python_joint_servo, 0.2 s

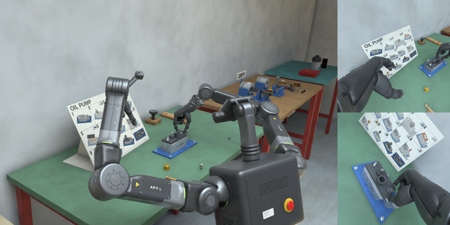R joints 133 27 -90 77 107 -68 0, 635 -46 88, 0 -2 -100, 62 79 -1, 11, tips 15 28 125, 15 65 126, 6 43 73, -10 40 63, -22 39 58. L joints 3 109 69 97 115 -89 52, 457 331 260, 8 -50 -87, -99 -17 0, 70, tips 15 -4 125, 24 -89 126, 6 -89 126, -10 -40 66, -22 -39 60. Torso joints 79. Base. Camera -636 844 714, 80 -51 -33, -52 -85 5
right.servo_j([2.324, 0.471, -1.573, 1.340, 1.872, -1.187, 0.001])
right.gripper.move(0.011)
right.move_thumb(0.015, 0.028, 0.125)
right.move_index(0.015, 0.065, 0.126)
right.move_middle(0.006, 0.043, 0.073)
right.move_ring(-0.010, 0.040, 0.063)
right.move_little(-0.022, 0.039, 0.058)
left.servo_j([0.051, 1.900, 1.208, 1.686, 2.012, -1.546, 0.904])
left.gripper.move(0.070)
left.move_thumb(0.015, -0.004, 0.125)
left.move_index(0.024, -0.089, 0.126)
left.move_middle(0.006, -0.089, 0.126)
left.move_ring(-0.010, -0.040, 0.066)
left.move_little(-0.022, -0.039, 0.060)
torso.move(0.079)
base.move(0.000, 0.000, 0.000)

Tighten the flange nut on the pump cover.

right.servo_j([2.215, 0.402, -1.427, 1.122, 2.039, -1.363, -0.547])
right.move_index(0.015, 0.065, 0.125)
right.move_middle(0.006, 0.043, 0.074)
right.move_ring(-0.010, 0.040, 0.064)
right.move_little(-0.021, 0.039, 0.059)
left.move_ring(-0.010, -0.041, 0.066)
left.move_little(-0.021, -0.039, 0.059)
